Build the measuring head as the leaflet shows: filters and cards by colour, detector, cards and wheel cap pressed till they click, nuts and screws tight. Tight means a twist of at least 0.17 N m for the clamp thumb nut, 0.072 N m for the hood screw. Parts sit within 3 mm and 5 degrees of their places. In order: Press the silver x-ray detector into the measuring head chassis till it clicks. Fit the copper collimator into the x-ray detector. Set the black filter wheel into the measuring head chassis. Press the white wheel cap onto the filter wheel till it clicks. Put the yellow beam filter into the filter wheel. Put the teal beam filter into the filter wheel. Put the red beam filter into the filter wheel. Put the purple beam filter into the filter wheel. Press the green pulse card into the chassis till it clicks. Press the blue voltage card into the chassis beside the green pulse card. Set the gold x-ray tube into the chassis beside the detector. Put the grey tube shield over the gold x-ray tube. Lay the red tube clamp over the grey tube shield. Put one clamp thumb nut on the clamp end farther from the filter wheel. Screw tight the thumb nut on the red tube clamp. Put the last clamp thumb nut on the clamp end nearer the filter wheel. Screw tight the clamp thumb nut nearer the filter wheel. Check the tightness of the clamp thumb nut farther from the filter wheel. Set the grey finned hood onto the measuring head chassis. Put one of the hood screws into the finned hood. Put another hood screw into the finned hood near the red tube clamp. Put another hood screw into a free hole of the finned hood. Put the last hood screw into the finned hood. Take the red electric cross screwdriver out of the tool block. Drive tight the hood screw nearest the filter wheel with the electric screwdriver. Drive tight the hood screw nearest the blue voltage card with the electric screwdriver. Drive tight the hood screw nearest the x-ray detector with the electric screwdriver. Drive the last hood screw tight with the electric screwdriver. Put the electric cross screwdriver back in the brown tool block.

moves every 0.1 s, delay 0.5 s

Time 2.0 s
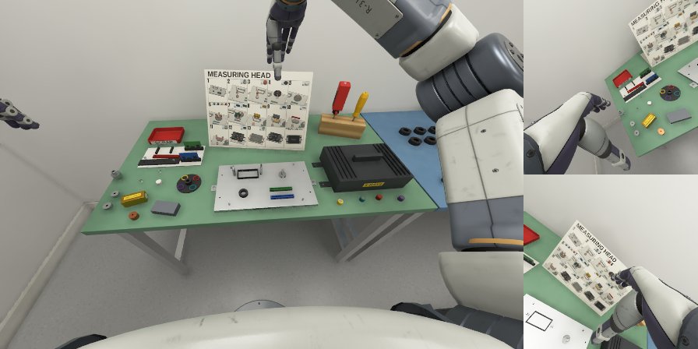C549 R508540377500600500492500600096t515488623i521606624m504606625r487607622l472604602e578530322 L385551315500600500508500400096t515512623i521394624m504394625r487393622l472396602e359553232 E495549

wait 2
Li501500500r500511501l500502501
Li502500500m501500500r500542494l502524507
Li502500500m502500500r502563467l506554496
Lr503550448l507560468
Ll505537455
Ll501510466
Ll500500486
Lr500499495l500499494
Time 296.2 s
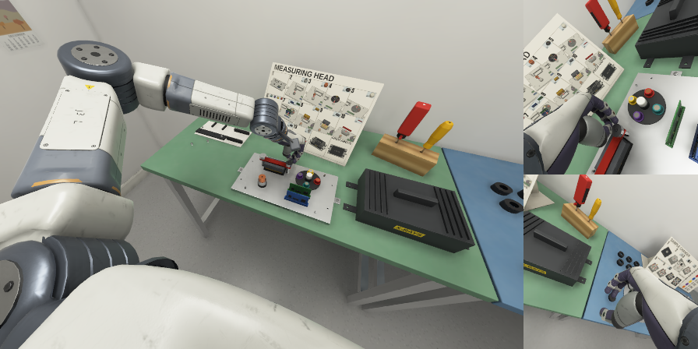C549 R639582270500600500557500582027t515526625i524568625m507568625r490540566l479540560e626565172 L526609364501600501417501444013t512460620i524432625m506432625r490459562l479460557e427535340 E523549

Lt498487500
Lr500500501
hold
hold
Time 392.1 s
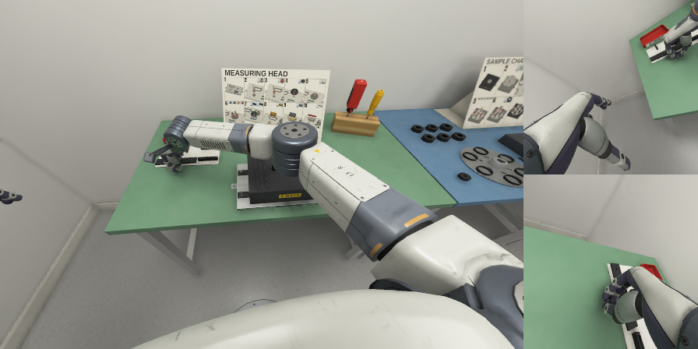C549 R419624367500600500415500553002t515537624i524554625m507553625r490540564l478539557e518566328 L370582292500600500542500409096t515512623i523394624m507394626r490459566l478461559e366566195 E487549

hold
hold
R501491500
R503482499e506487503
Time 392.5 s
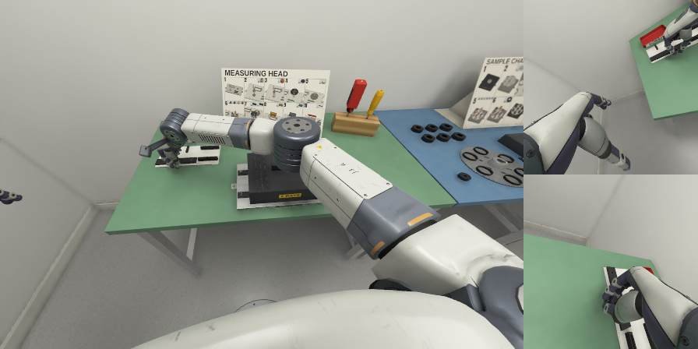C549 R419618367500600500415500553001t515537624i524553625m507553625r490540563l478540557e518563329 L370582292500600500542500409096t515512623i523394624m507394626r490459566l478461559e366566195 E487549

R514476498500502500500e518481509
R528476495500504500500
R542481494500506500500
R549486492499507500500
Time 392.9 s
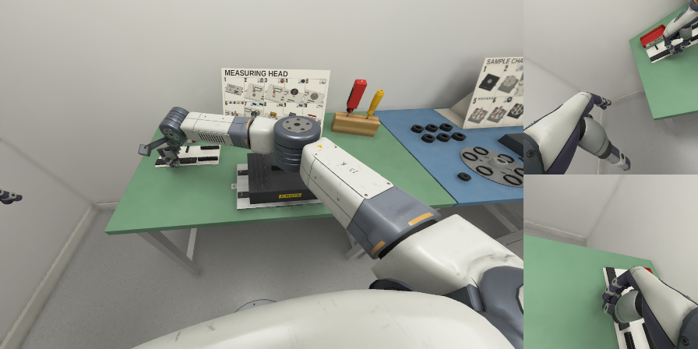C549 R419617367500600500415500553001t515537624i524553625m507553625r490540563l478540557e519563329 L370582292500600500542500409096t515512623i523394624m507394626r490459566l478461559e366566195 E487549

R553490491499507500500i500498500m499500500r500501499
R554490491499507500500
R553490491499508499500e551487502
R553491491499508499500
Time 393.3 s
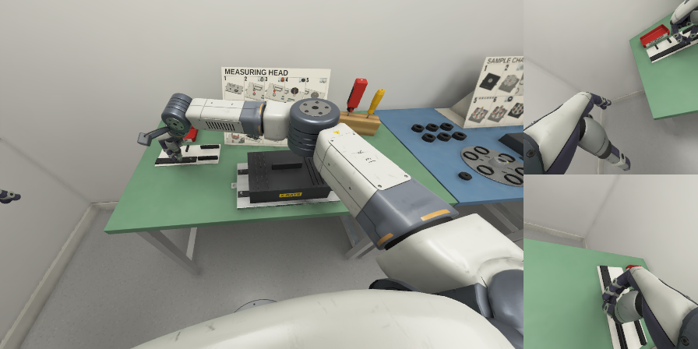C549 R430606365499600501418499558001t515537624i524553625m507553625r490540563l478540557e532554334 L370581292500600500542500409096t515512623i523394624m507394626r490459566l478461559e366565195 E487549

R553491491500507499500
R553492491500507499500
R553491492499508500500
R553490492499508500500e547492486
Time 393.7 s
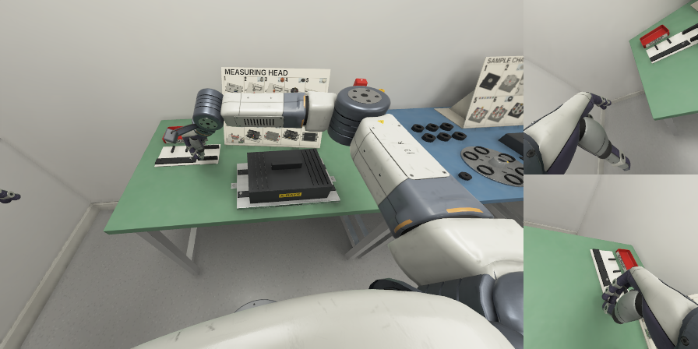C549 R455602361499600500426499568001t515537624i524553626m506553625r490541563l478540557e555551337 L370582292500600500542500409096t515512623i523394624m507394626r490459566l478461559e366566195 E487549

R553490492499508499500e547491483
R553491491500507499500e545496480
R553491491500507500500e546499476
R553490492499507500500e547497472
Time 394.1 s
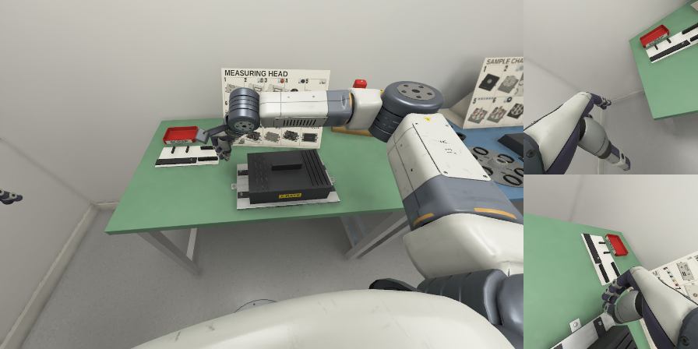C549 R475599358499600500434499575001t515537624i524553626m506553625r490541563l478540557e576549334 L370582292500600500542500409096t515512623i523394624m507394626r490459566l478461559e366566195 E487549

R553490492499508499500
R553490491499508499500
R552491491499507500500
R553491492500507499500
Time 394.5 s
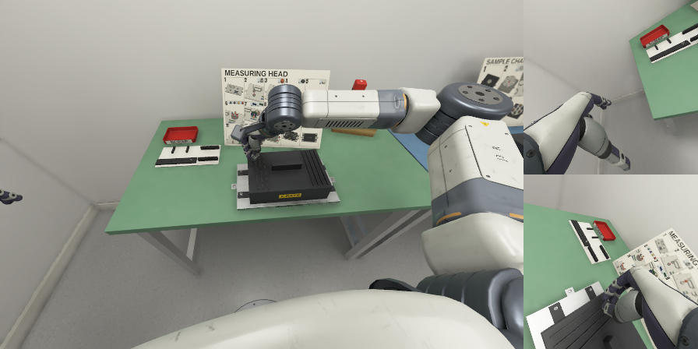C549 R498595354499600501442499582001t515537624i524553626m506553625r490541563l478540557e597546325 L370582292500600500542500409096t515512623i523394624m507394626r490459566l478461559e366566195 E487549

R553492492500508499500
R552494491500508500500
R552502491499508500500
R550510492499507499500
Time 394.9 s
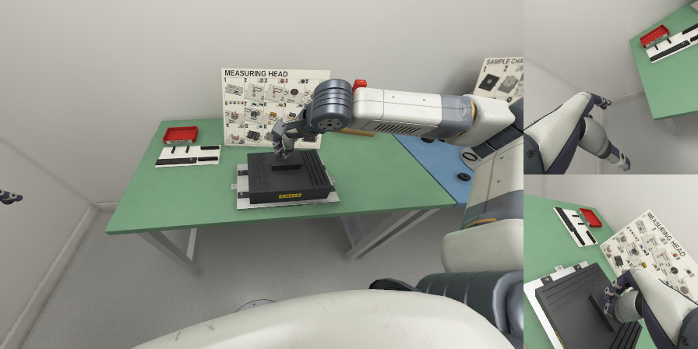C549 R524590350499600500453500588001t515537624i524553626m506553625r490541563l478540557e615547311 L370582292500600500542500409096t515512623i523394624m507394626r490459566l478461559e366566195 E487549

R541520493499506499500
R530527495500504500500
R520533497500503500500
R514538498
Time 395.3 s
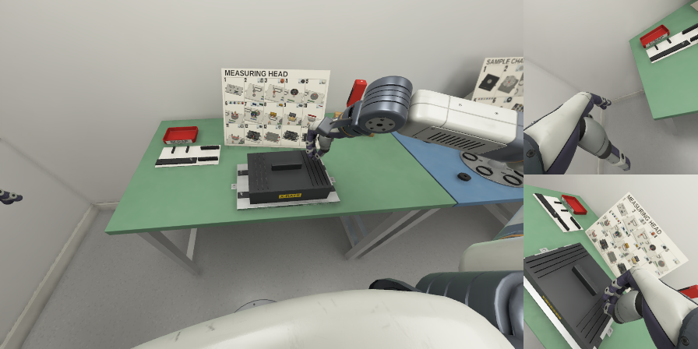C549 R544589347499600500463499593001t515537624i524553626m506553625r490541563l478540557e630551291 L370582292500600500542500409096t515512623i523394624m507394626r490459566l478461559e366566195 E487549

R507539499
R504538500
R501532500
R500523500
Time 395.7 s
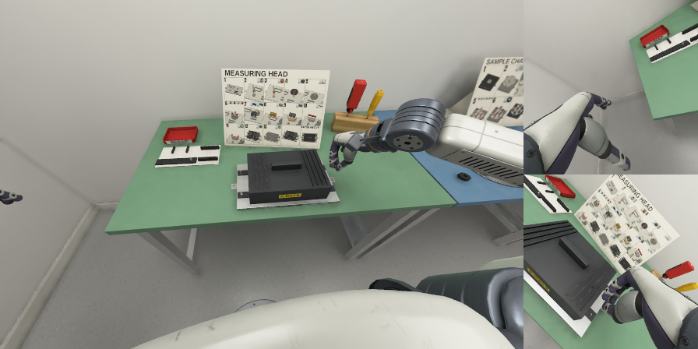C549 R558600345499600500469500595001t515537624i524553626m506553625r490541563l478540557e636554275 L370582292500600500542500409096t515512623i523394624m507394626r490459566l478461559e366566195 E487549

R499513500
R500504500
hold
hold
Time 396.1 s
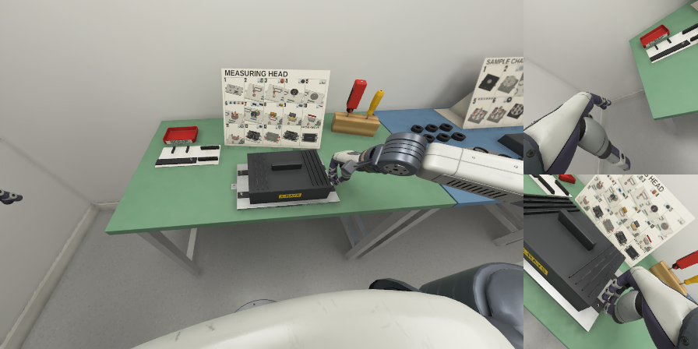C549 R560615344499600499470500595001t515537624i524553626m506553625r490541563l478540557e636555274 L370582292500600500542500409096t515512623i523394624m507394626r490459566l478461559e366566195 E487549

hold
hold
R500502500501501499500
R499505499
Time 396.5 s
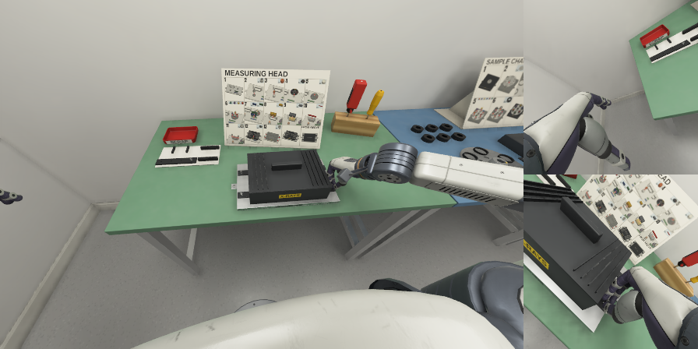C549 R560619344499600500470500595001t515537624i524553626m506553625r490541563l478540557e636555275 L370582292500600500542500409096t515512623i523394624m507394626r490459566l478461559e366566195 E487549

R499504500
R500502501
R500501500
R499501499
hold
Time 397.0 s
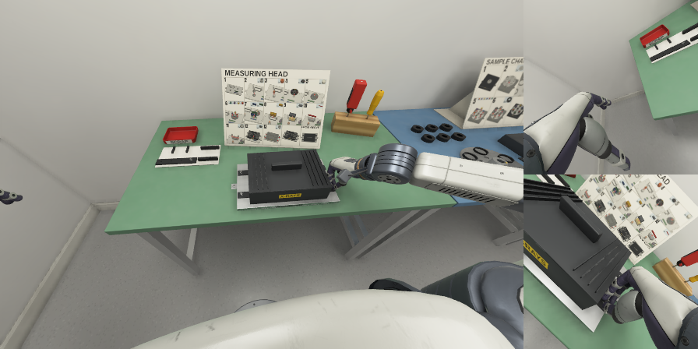C549 R560620344500600500470500596001t515537624i524553626m506553625r490541563l478540557e636555275 L370582292500600500542500409096t515512623i523394624m507394626r490459566l478461559e366566195 E487549

R500500499
R501500499
hold
R501501501
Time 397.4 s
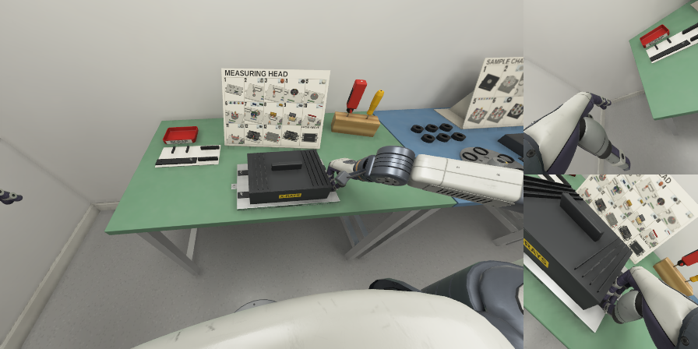C549 R560620344500600501470500596001t515537624i524553626m506553625r490541563l478540557e636556276 L370582292500600500542500409096t515512623i523394624m507394626r490459566l478461559e366566195 E487549

hold
R500501501
hold
R499500500
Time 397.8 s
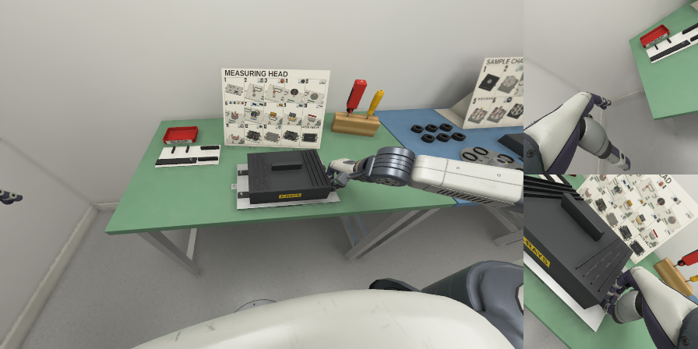C549 R560620344500600501470500595001t515537624i524553626m506553625r490541563l478540557e636556275 L370582292500600500542500409096t515512623i523394624m507394626r490459566l478461559e366566195 E487549

hold
R499501499
R500501499
hold
hold
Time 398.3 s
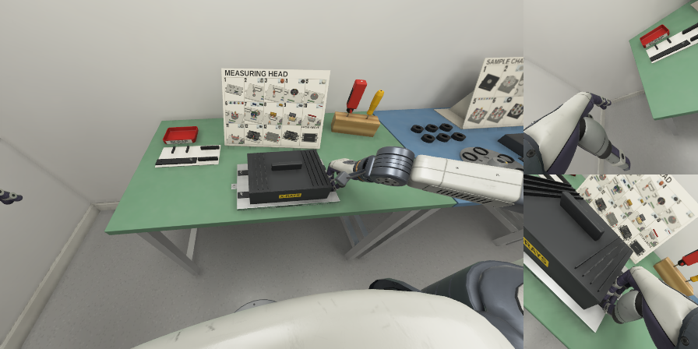C549 R560621344500600500470500596001t515537624i524553626m506553625r490541563l478540557e636556276 L370582292500600500542500409096t515512623i523394624m507394626r490459566l478461559e366566195 E487549

hold
R500501501
hold
hold
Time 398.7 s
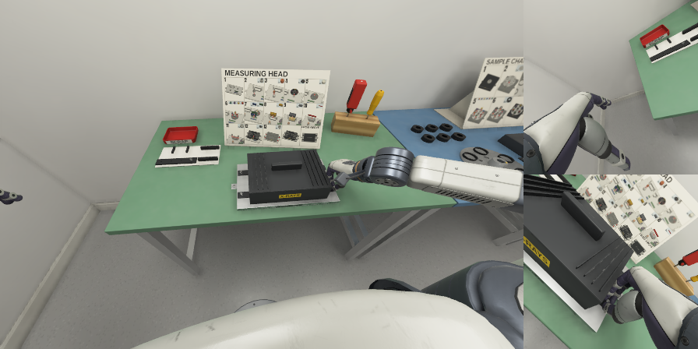C549 R560621344500600500470500596001t515537624i524552625m506553625r490541563l478540557e636556275 L370582292500600500542500409096t515512623i523394624m507394626r490459566l478461559e366566195 E487549

R500500500
hold
Rm500498500
Rt500501500i500501500m500501500r500500501
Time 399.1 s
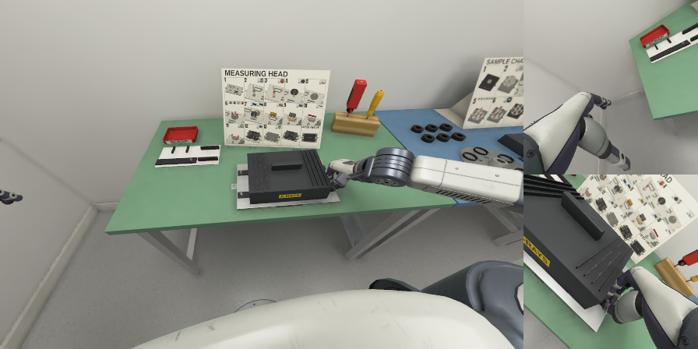C549 R560621344500600500470500596001t515537624i524552625m506553625r490541563l478540557e636556276 L370582292500600500542500409096t515512623i523394624m507394626r490459566l478461559e366566195 E487549

Rt500498500i500505500m501505500r500500502l501500501
Rt500496500i500509500m501508500r500499503l501499503
Rt500496500m500507500r500500502
Rr500499502
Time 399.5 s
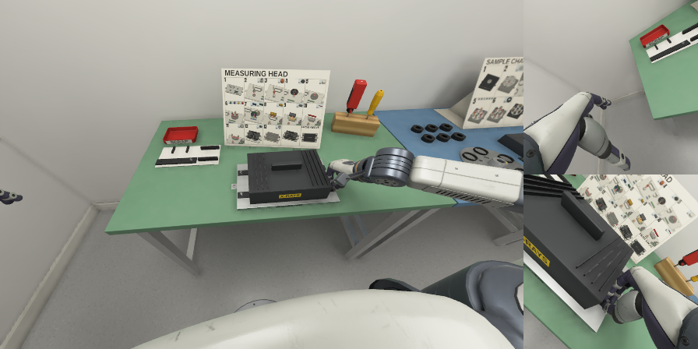C549 R560621344500600500470500596001t515537624i524552625m506553625r490541563l478540557e636556276 L370582292500600500542500409096t515512623i523394624m507394626r490459566l478461559e366566195 E487549

hold
hold
R500500500
hold
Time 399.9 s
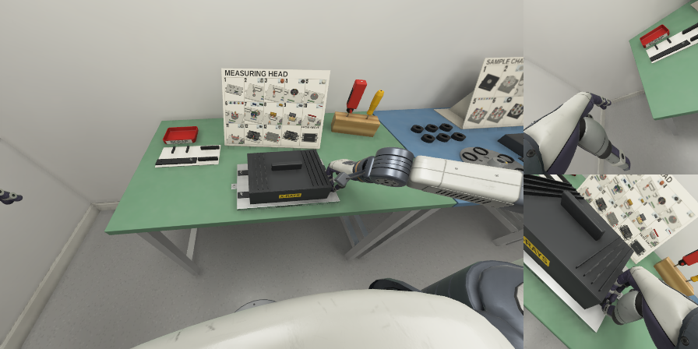C549 R560621344500600500470500596011t515534624i524560625m507560625r490540565l479539559e636556276 L370582292500600500542500409096t515512623i523394624m507394626r490459566l478461559e366566195 E487549

hold
R500493500
R500486500i499500500
R500478500
R500474500
R500477500
R500483500i501500500
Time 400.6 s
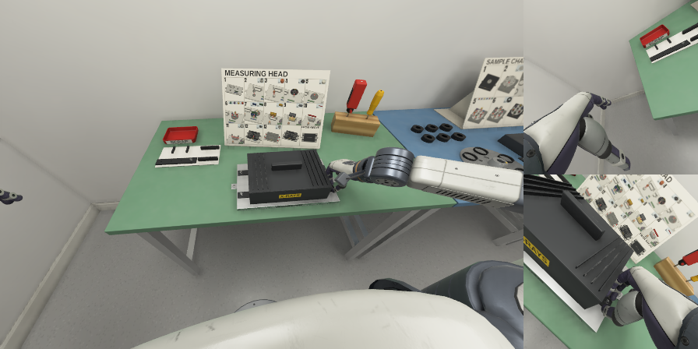C549 R560620344500600500470500596014t515532624i524561625m506561625r490540567l479539560e636556275 L370582292500600500542500409096t515512623i523394624m507394626r490459566l478461559e366566195 E487549

R500491500
hold
hold
hold
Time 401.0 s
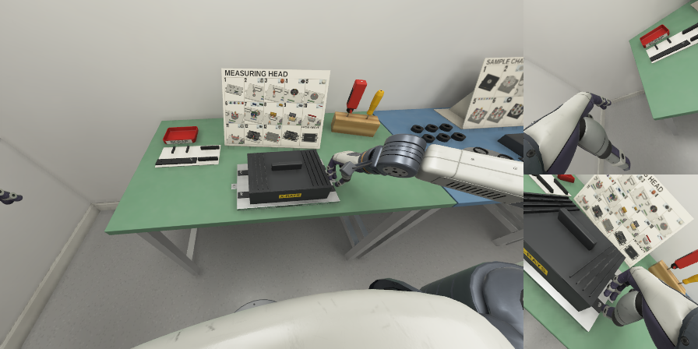C549 R560610344500600501470499596014t515532624i523561625m506561625r490540567l479539560e636555274 L370582292500600500542500409096t515512623i523394624m507394626r490459566l478461559e366566195 E487549

Rt500499501i500502501m500499500
Rt499490502i499513503m500494496
Rt499474502i497528502m499482476
Rt500463499i494536498m500482460
Rt501467497i495530496m500492460
Rt501480496i494517496m501499478
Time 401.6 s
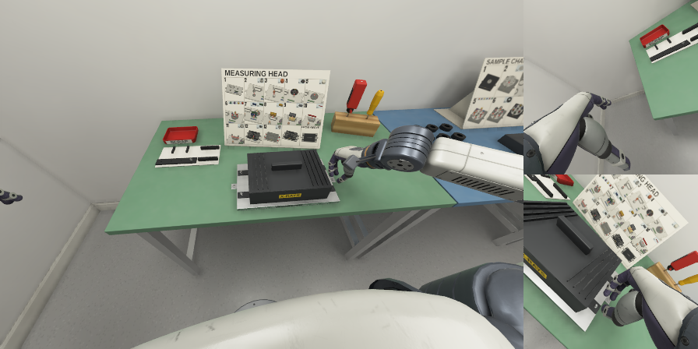C549 R560608344500600500470500596015t515532624i524562626m506561625r490540567l479539560e636555273 L370582292500600500542500409096t515512623i523394624m507394626r490459566l478461559e366566195 E487549

Rm501500492
Rt500497499m501501496
hold
R500497500
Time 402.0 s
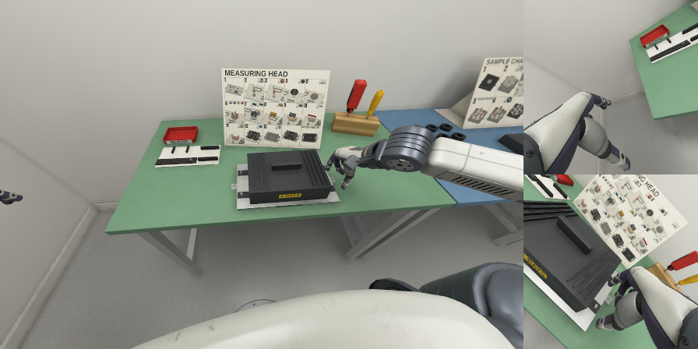C549 R560608344500600500470500596065t515493624i518602625m506543581r490540567l479539560e636555273 L370582292500600500542500409096t515512623i523394624m507394626r490459566l478461559e366566195 E487549

R500493500
R500490500
R500490500
R500492500
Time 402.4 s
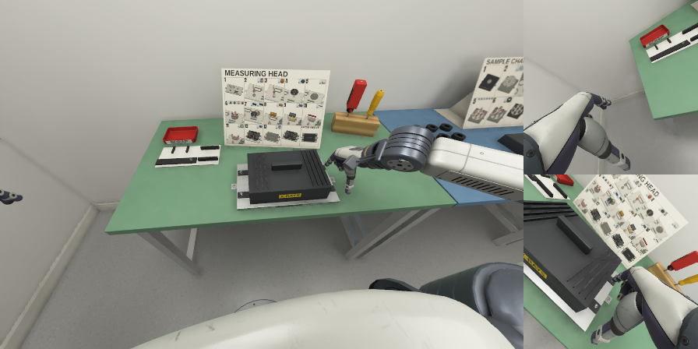C549 R560608344500600500470500596072t515488623i515605624m507544575r490540567l479539560e636555273 L370582292500600500542500409096t515512623i523394624m507394626r490459566l478461559e366566195 E487549

R500496500
hold
hold
hold
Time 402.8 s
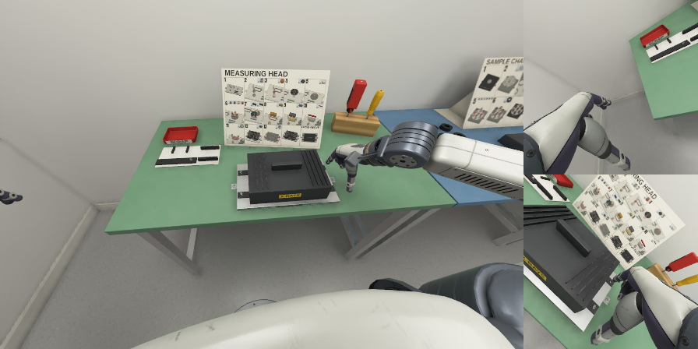C549 R560604344500600501470499596072t515488623i515605624m507544575r490540567l479539560e636554273 L370582292500600500542500409096t515512623i523394624m507394626r490459566l478461559e366566195 E487549

B500497509
B499493525
B498488542
B498484554
B496482561
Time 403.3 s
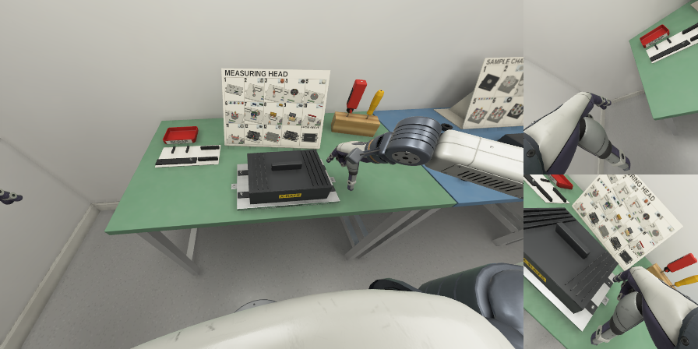C549 R560603344500600500470500596072t515488623i515605624m507544575r490540567l479539560e636554273 L370582292500600500542500409096t515512623i523394624m507394626r490459566l478461559e366566195 E487549

B495483560
B496486551
B497490536
B498495518
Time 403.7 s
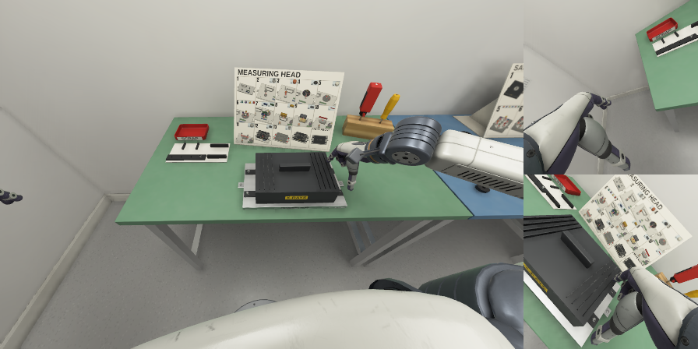C549 R560603344500600500470500595072t515488623i515605624m507544575r490540567l479539560e637554273 L370582292500600500542500409096t515512623i523394624m507394626r490459566l478461559e366566195 E487549

hold
hold
hold
hold
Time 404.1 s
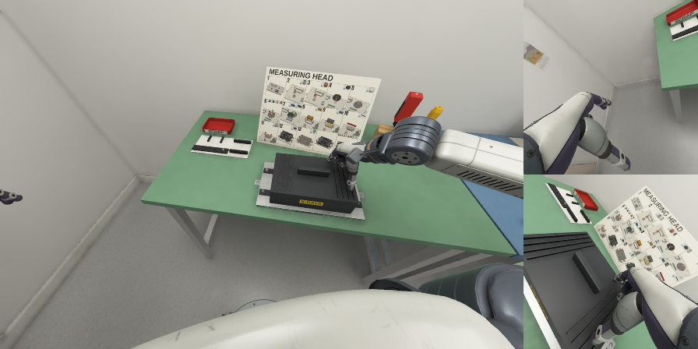C549 R560603344500600500470500595072t515488623i515605624m507544575r490540567l479539560e636554273 L370582292500600500542500409096t515512623i523394624m507394626r490459566l478461559e366566196 E487549

hold
hold
R500491500
R498481501t500511502i500495502
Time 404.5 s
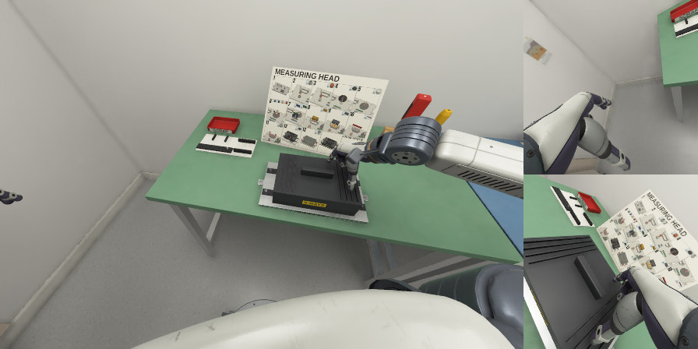C549 R560603344500600500470500596072t515488623i515605624m507544575r490540567l479539560e636554273 L370582292500600500542500409096t515512623i523394624m507394626r490459566l478461559e366566195 E487549

R488475507t500516500i500488501
R477476513t500515498i500488501
R465488520500501500500t500511493i500489495
R456502525500502500500t500511486i500488487
R453510527t501510486i501487483
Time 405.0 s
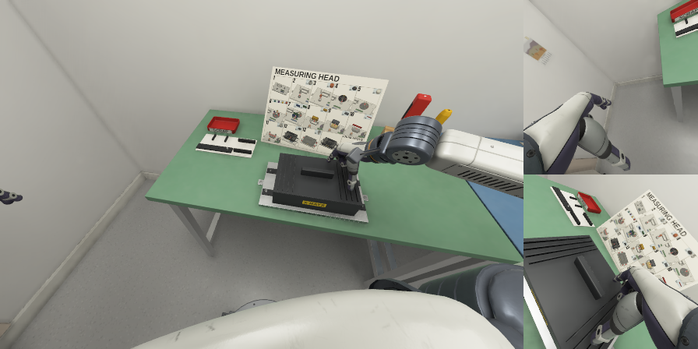C549 R560601344500600501470499596071t515488623i515605624m507544575r490540567l479539560e636554274 L370582292500600500542500409096t515512623i523394624m507394626r490459566l478461559e366566195 E487549

R453512527500501500500t501511490i501490488e465499552
R453512526500502500500t501512495i501490495
R453511526t501510498i501490499
R453512526t501510499i501488500
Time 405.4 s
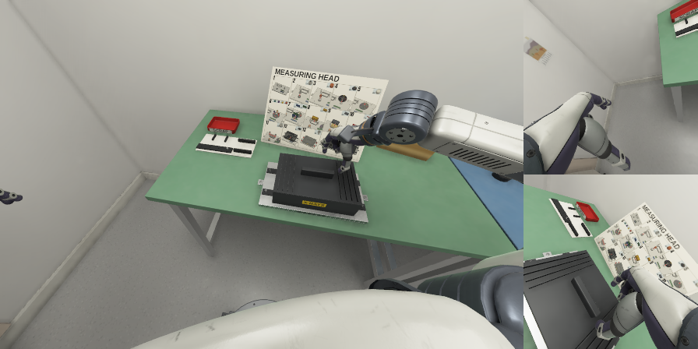C549 R546594352500600500472500596040t515510617i515585620m507544575r490540567l479539560e629553293 L370582292500600499542500409096t515512623i523394624m507394626r490459566l478461559e366566195 E487549

R454511527501501500500t501506500i501495500
R454511527501502500500i501495500
R453511526t499498500i500498499m500500499r500500499e454504527
R453512526500501500500t499495499i500497499m500500498r500501498l500500498e451504524
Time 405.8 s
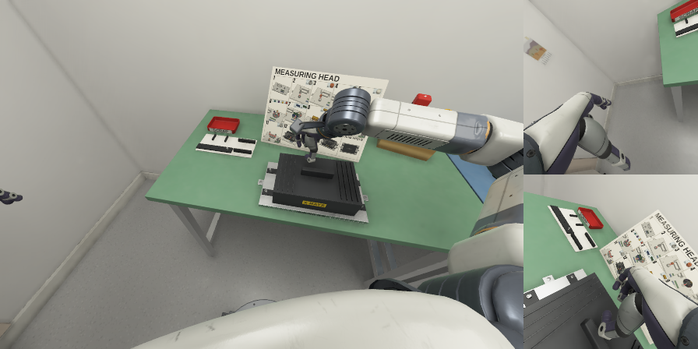C549 R526599363500600500474500596018t517524607i517571608m507544575r490540567l479539560e612554314 L370582292500600499542500409096t515512623i523394624m507394626r490459566l478461559e366566195 E487549

R454512526t500502500i500499500m499500500r500501500l500501500e451504520
R454512527501502501500t500501500i500499500m499500500r499500500e451506516
R454510527501502501500m500500499r500500499l500500499e449505513
R453511527m500499500r500499500l500499500
